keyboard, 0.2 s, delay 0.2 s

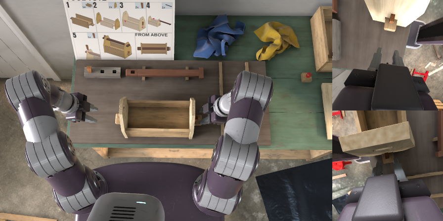R 126 1273 359, -42 91 1, 2 0 100, 34. L -286 1270 366, 41 91 -1, -2 -1 -100, 34. Base. Camera 2192, -1 96 29, 100 1 0

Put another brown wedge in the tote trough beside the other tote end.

R> a6 f5
